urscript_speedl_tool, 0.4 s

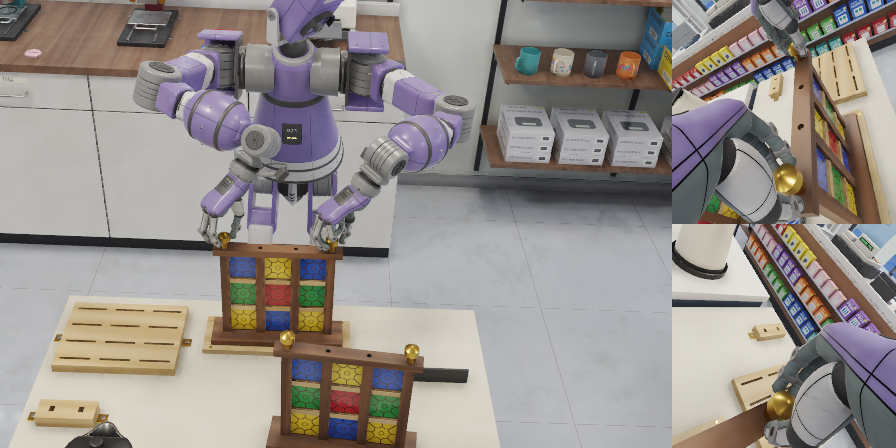R -191 1074 1443, -1 100 0, -79 0 -61, 26, tips 14 26 124, 23 67 125, 6 67 125, -10 43 56. L 43 1074 1443, 1 100 0, 91 -1 41, 27, tips 15 -27 124, 24 -69 126, 6 -68 125, -10 -42 56. Base. Camera 1367, 3 58 81, 100 -5 0

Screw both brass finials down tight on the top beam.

speedl(in_tool([0.000, 0.000, 0.000, 0.00, 0.00, -1.77]), a=5) # right
rq_move(175) # right
set_thumb([0.000, -0.002, 0.000]) # right
set_index([0.000, 0.000, 0.000]) # right
set_middle([0.000, 0.003, 0.000]) # right
set_ring([0.000, -0.006, 0.017]) # right
speedl(in_tool([0.001, -0.001, 0.001, -0.01, 0.02, -1.76]), a=5) # left
rq_move(175) # left
set_thumb([0.000, 0.002, 0.000]) # left
set_index([0.000, 0.000, 0.000]) # left
set_middle([0.000, 0.000, 0.000]) # left
set_ring([0.000, 0.002, 0.013]) # left
set_base([0.000, 0.000, 0.000])
